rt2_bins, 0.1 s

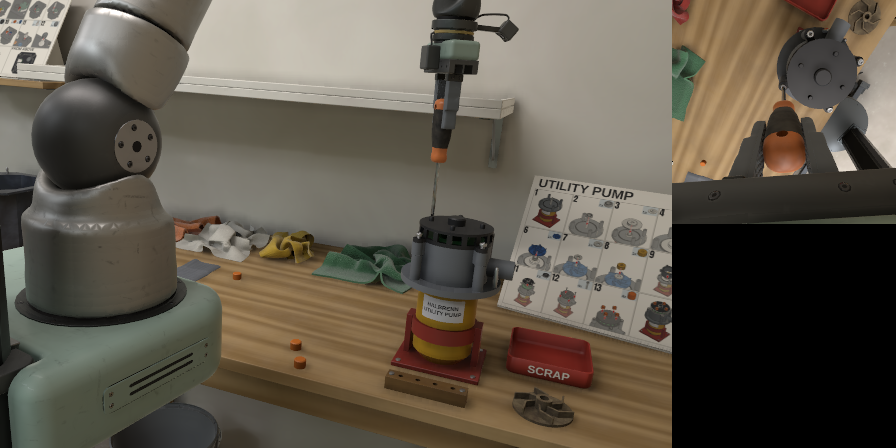R 565 -158 390, 0 0 -100, -75 -66 0, 31. Base. Camera -325 -480 448, 84 48 -25, 51 -86 7

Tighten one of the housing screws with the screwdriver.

0 127 128 128 128 128 82 205 128 128 128
